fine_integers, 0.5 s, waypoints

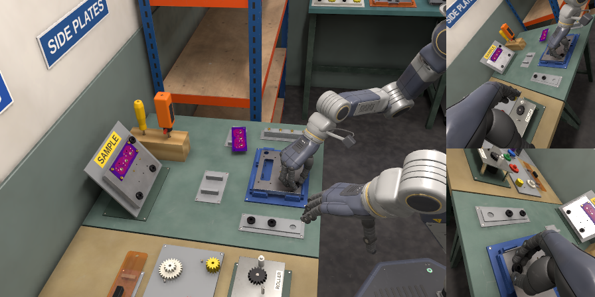R 482 -128 37, 0 0 -100, 91 41 0, 14, tips 14 32 124, 24 59 125, 6 63 125, -10 42 59, -21 41 53. L 480 221 252, 0 0 -100, -62 78 0, 96, tips 15 12 123, 21 -106 124, 4 -106 125, -13 -107 122, -28 -104 102. Base. Camera 702 708 864, -2 -78 -63, -100 7 -6
48159,-12828,3668,17083,26356,57,1414,1358,3159,12420,2441,5876,12543,599,6268,12523,-1001,4194,5851,-2133,4077,5317,48037,22065,25226,10355,-29660,34,9600,1503,1199,12309,2111,-10566,12423,401,-10620,12530,-1254,-10690,12154,-2815,-10437,10222,0,0,0

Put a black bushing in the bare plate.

48096,-12796,3555,17095,26363,59,2479,1322,2544,12394,2365,6476,12572,664,6869,12566,-1001,4194,5951,-2133,4077,5417,48025,22050,25244,10354,-29659,36,9600,1501,1198,12309,2112,-10566,12424,401,-10620,12530,-1257,-10691,12154,-2817,-10436,10223,10,8,1
